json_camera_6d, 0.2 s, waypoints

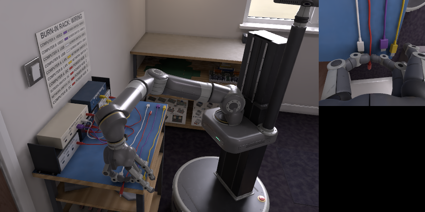R -125 281 956, 11 86 51, 98 -1 -20, 0, tips 0 -16 158, 30 94 176, 0 5 160, -30 102 174. Base. Camera 756, 3 -85 -52
{"arm": {"position": [-0.125, 0.281, 0.956], "rotation": [0.167, -0.517, 0.840, 0.980, -0.008, -0.199], "gripper": 0.000, "thumb": [0.000, -0.016, 0.158], "index": [0.030, 0.094, 0.176], "middle": [0.000, 0.005, 0.160], "ring": [-0.030, 0.102, 0.174]}, "base": [0.000, 0.000, 0.000]}

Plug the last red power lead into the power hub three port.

{"arm": {"position": [-0.126, 0.281, 0.956], "rotation": [0.167, -0.516, 0.840, 0.980, -0.008, -0.199], "gripper": 0.000, "thumb": [0.000, -0.011, 0.155], "index": [0.030, 0.095, 0.176], "middle": [0.000, -0.002, 0.156], "ring": [-0.030, 0.109, 0.170]}, "base": [0.000, 0.000, 0.000]}
